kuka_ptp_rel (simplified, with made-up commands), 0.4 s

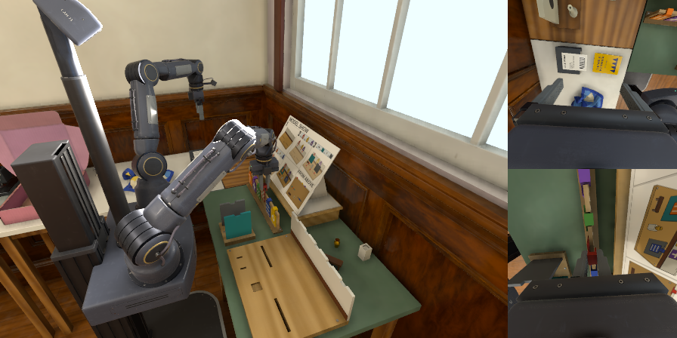R joints -27 64 19 65 -35 70 -35, 499 123 110, 0 0 -100, 100 0 0, 16. L joints 19 7 -28 72 -10 87 -47, 312 560 322, 0 0 -100, 0 -100 0, 110. Torso joints 521. Base. Camera 190 -758 719, 25 83 -49, 95 -31 -3

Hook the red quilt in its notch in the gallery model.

R: PTP_REL {A1 0.00, A2 -5.02, A3 0.97, A4 -1.23, A5 1.69, A6 5.84, A7 -2.10}
R: GRIP(12.3)
L: PTP_REL {A1 -0.05, A2 -0.02, A3 0.02, A4 0.01, A5 -0.04, A6 0.02, A7 0.06}
